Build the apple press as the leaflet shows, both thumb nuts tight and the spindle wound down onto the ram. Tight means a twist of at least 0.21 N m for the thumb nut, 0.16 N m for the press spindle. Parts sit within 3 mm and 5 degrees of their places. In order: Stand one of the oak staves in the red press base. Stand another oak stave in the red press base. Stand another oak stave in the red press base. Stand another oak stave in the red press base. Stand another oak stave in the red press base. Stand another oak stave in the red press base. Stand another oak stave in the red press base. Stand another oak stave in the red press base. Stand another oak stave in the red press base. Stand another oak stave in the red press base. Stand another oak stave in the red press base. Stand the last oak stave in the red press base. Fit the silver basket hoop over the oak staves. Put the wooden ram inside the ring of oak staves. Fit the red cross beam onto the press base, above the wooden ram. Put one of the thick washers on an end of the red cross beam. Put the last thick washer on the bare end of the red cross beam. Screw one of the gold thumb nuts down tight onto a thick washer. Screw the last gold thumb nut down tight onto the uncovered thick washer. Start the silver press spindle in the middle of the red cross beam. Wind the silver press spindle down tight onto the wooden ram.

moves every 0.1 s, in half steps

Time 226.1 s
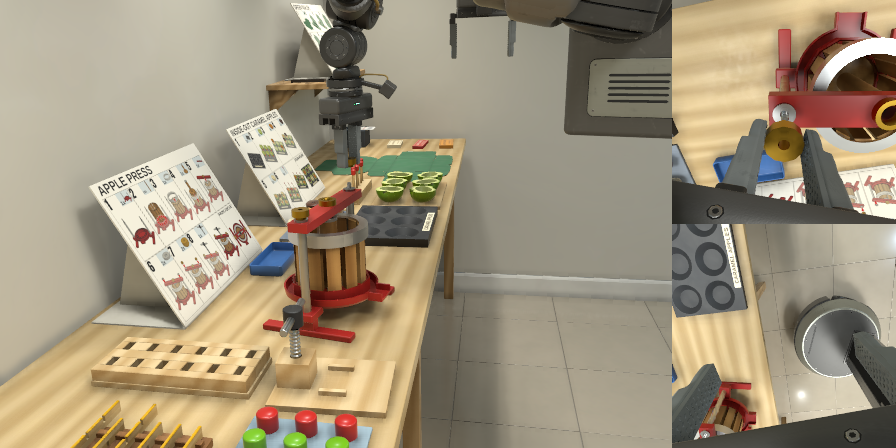C517 R579519617500600500599500488110e639440632 L503563554500600500440500420029e503474496

L500544500
L498532499
L500522500
L500516500
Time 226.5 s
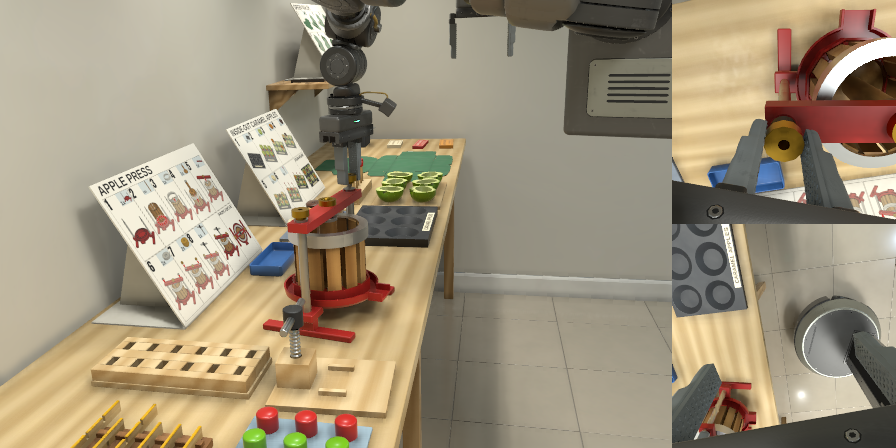C517 R579519617500600500599500488110e639440632 L503571554500600500440500420029e503479497

L500510500
L502504501500500500500
hold
hold
L502502501500544500500e507484505
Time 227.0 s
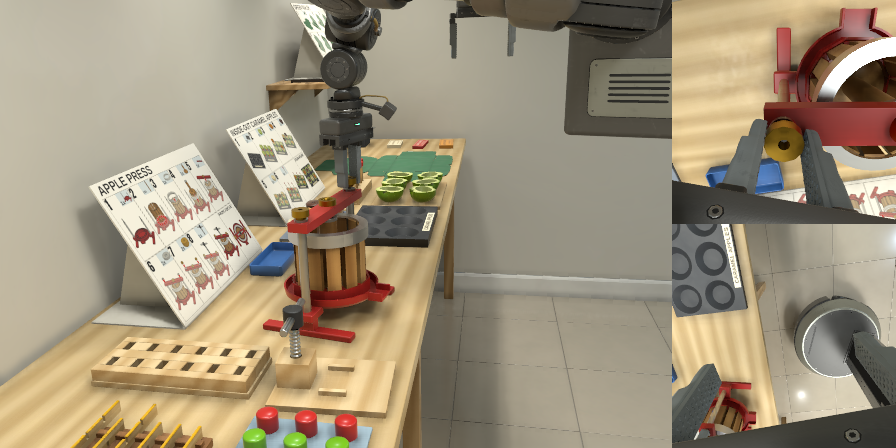C517 R579519617500600500599500488110e639440632 L503572554500600500440500420029e503480497

L502502501500590500500
L502502501500614500500
L502502501500614500500e512472507
L502502501500616500500
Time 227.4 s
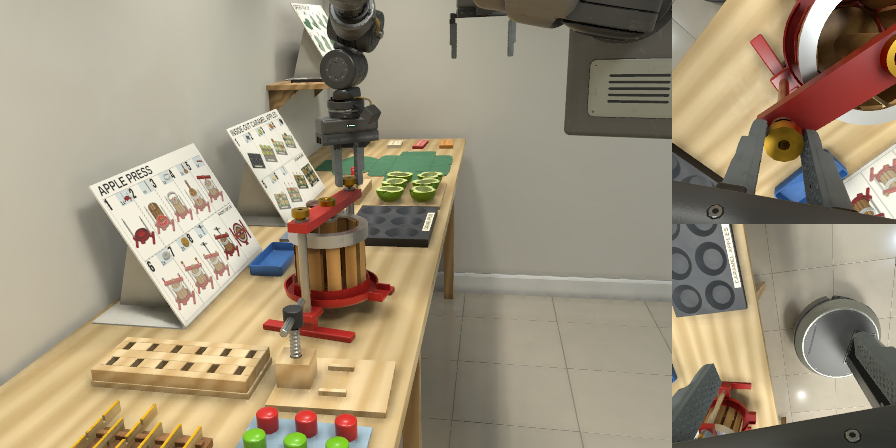C517 R579519617500600500599500488110e639440632 L503572554500600500405500468029e505474498

L502502501500614500500
L502502501500614500500e507490505
L502502501500614500500e500500500
L502502501500614500500e500500500
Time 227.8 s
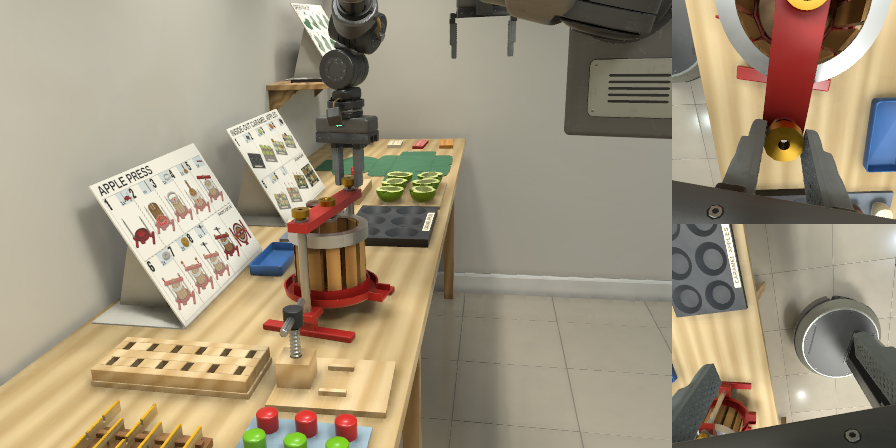C517 R579519617500600500599500488110e639440632 L503572554500600500417500556029e506471499

L502502501500614500500e500500500
L502502501500614500500e500502500
L502502501500612500500e498504499
L502502501500614500500e498504499
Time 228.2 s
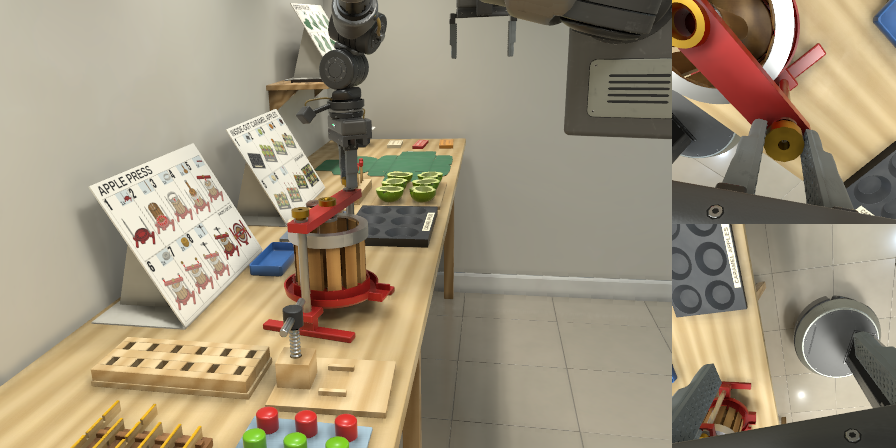C517 R579519617500600500599500488110e639440632 L503572554500600500474500597029e507471499

L502502501500614500500
L502502501500614500500e502498501
L502502501500612500500e498506499
L502502501500614500500e496508498
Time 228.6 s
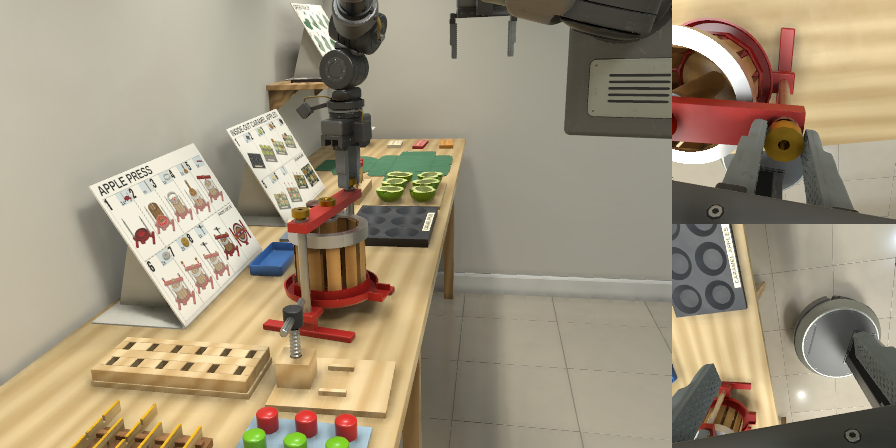C517 R579519617500600500599500488110e639440632 L503572554500600500561500579029e507471499

L502502501500614500500e498504499
L502502501500612500500e498504499
L502502501500614500500
L502502501500614500500e503498503
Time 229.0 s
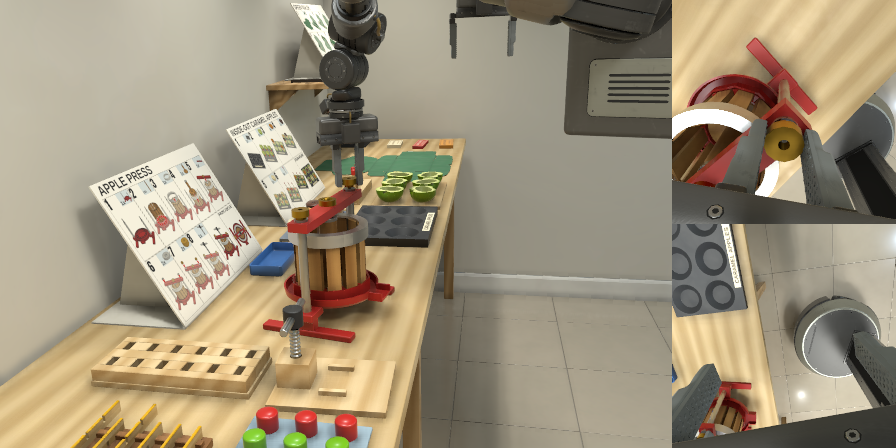C517 R579519617500600500599500488110e639440632 L503572554500600500599500510029e507471499

L502502501500614500500e498504499
L502502501500614500500e496508498
L502502501500614500500e500502500
L502502501500614500500e500502500
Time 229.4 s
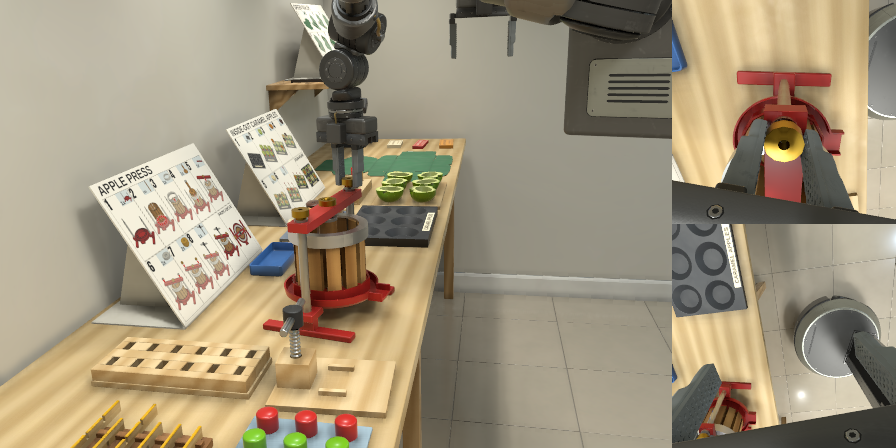C517 R579519617500600500599500488110e639440632 L503572554500600500576500435029e507471499

L502502501500614500500e500500500
L502502501500614500500e503498503
L502502501500608500500
L502502501500568500500
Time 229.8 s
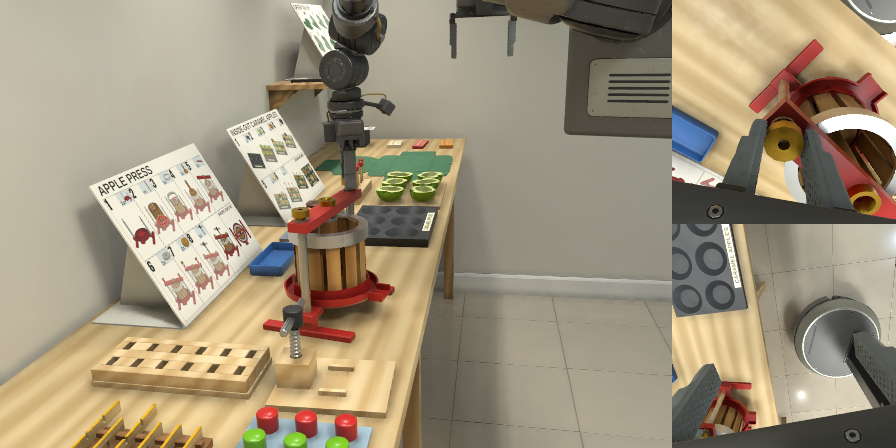C517 R579518617500600500599500488110e639440632 L503572554500600500515500401029e507470500

L502502501500526500500
hold
hold
L502502501500500500510
L502502501500500500509
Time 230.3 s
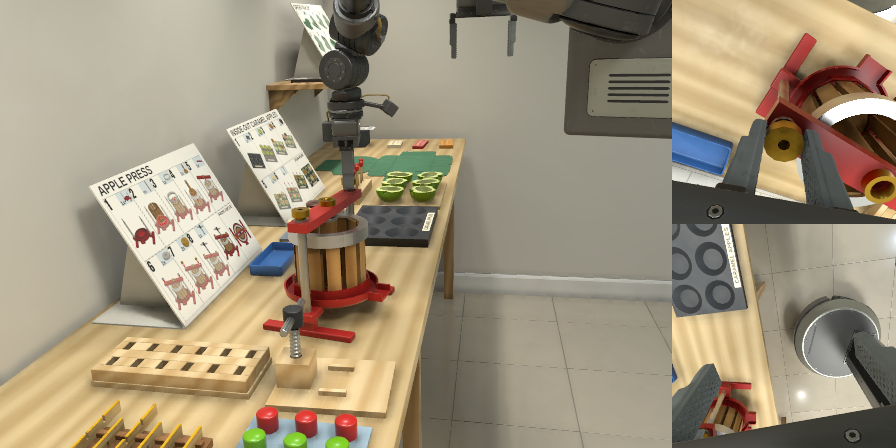C517 R579519617500600500599500488110e639440632 L503572554500600500494500400029e508469500

hold
hold
hold
hold
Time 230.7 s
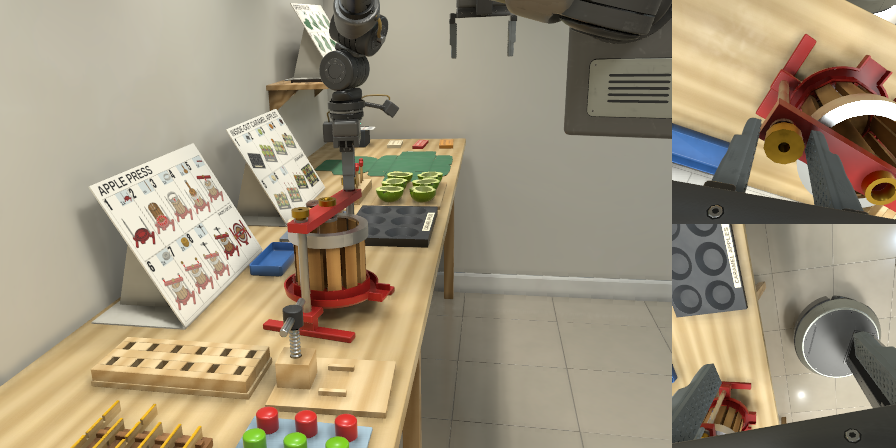C517 R579519617500600500599500488110e639440632 L503573554500600500493500400038e508469500

L500500500500490500500
L500500500500454500500
L498500499500414500500
L499500497500392500500
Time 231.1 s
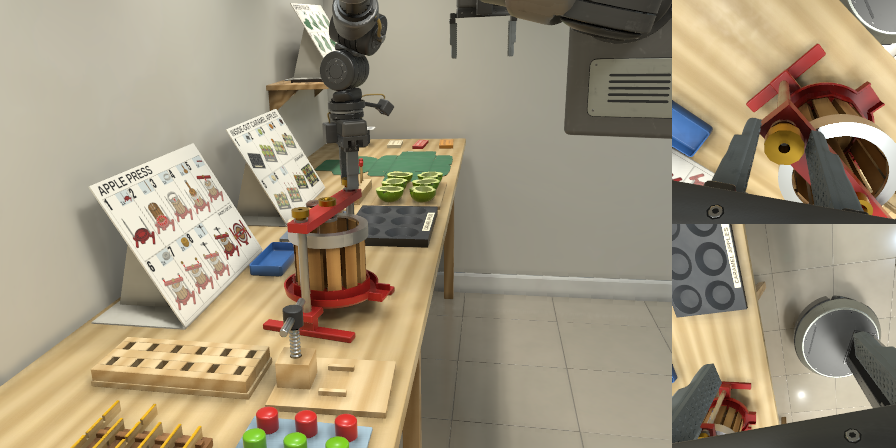C517 R579519617500600500599500488110e639440632 L503573554500600500534500406038e507472500

L498500499500388500500
L500498500500388500500
L500498500500388500500
L501500498500386500500
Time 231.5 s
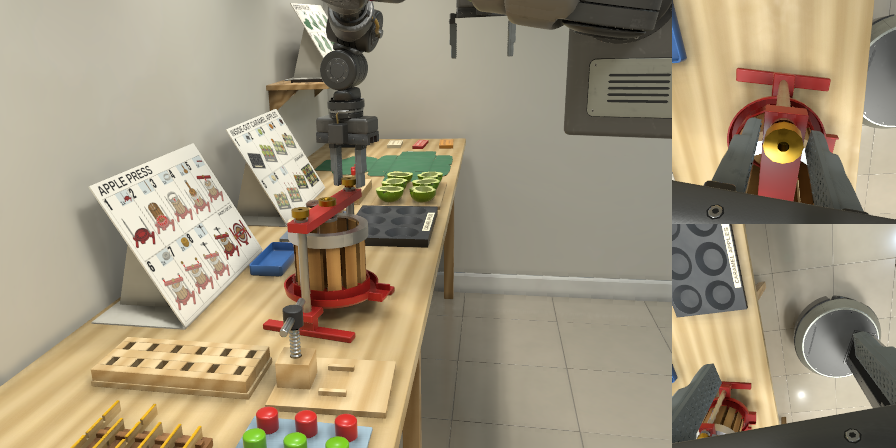C517 R579519617500600500599500488110e639440632 L503572554500600500591500459038e504477498

L501500498500388500500
L500500500500388500500
L500500500500390500500e498508499
L500500500500388500500e503496503
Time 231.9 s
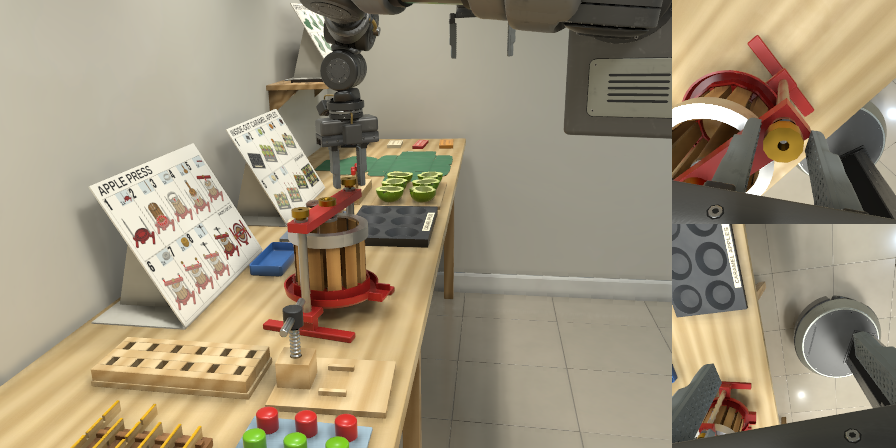C517 R579519617500600500599500488110e639440632 L503573554500600500596500528038e502482496

L500498500499388502500e503498503
L502500501500388500500e500502500
L500500500500388500500e500500500
L499500497500388500500e500498500
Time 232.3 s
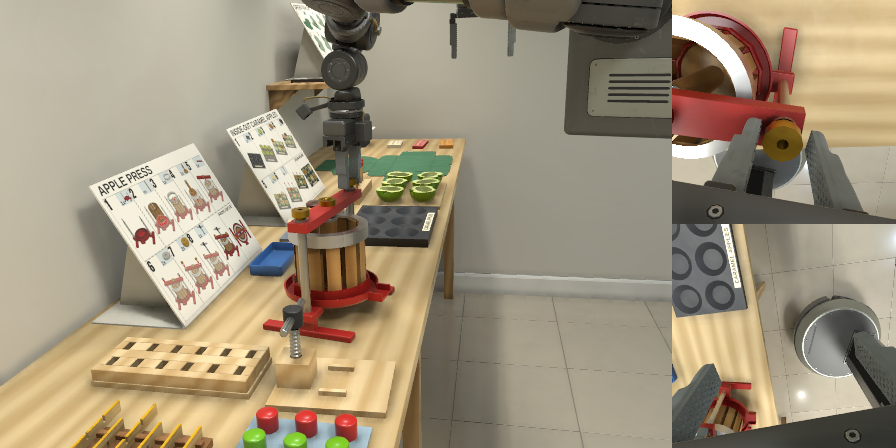C517 R579518617500600500599500488110e639440632 L503572554500600500537500593038e502482497

L501500498500388500500e500500500
L500500500500386500500e500502500
L500498500500386500500e503498503
L500498500500388500500e500500500
